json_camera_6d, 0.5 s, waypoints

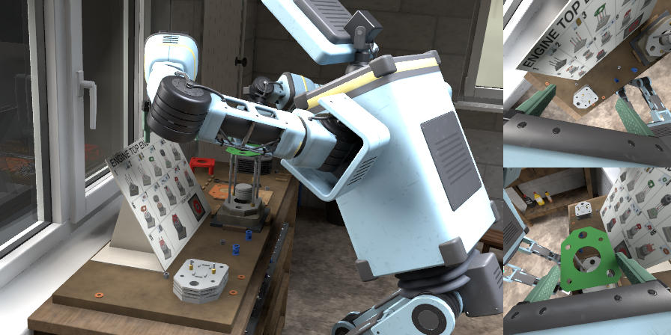R -9 -73 1631, -18 82 -54, -98 -11 16, 103. L -188 -75 1301, -6 95 29, 91 -6 40, 110. Base. Camera 665, 7 -95 -29
{"right": {"position": [-0.009, -0.073, 1.631], "rotation": [-0.072, -0.560, -0.826, -0.981, -0.111, 0.161], "gripper": 0.103}, "left": {"position": [-0.188, -0.075, 1.301], "rotation": [-0.401, -0.292, 0.868, 0.914, -0.062, 0.401], "gripper": 0.110}, "base": [0.000, 0.000, 0.000]}

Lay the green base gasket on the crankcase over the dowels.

{"right": {"position": [-0.016, 0.023, 1.661], "rotation": [-0.074, -0.560, -0.825, -0.980, -0.112, 0.164], "gripper": 0.093}, "left": {"position": [-0.188, -0.075, 1.301], "rotation": [-0.401, -0.292, 0.868, 0.914, -0.063, 0.402], "gripper": 0.110}, "base": [0.000, 0.000, 0.000]}
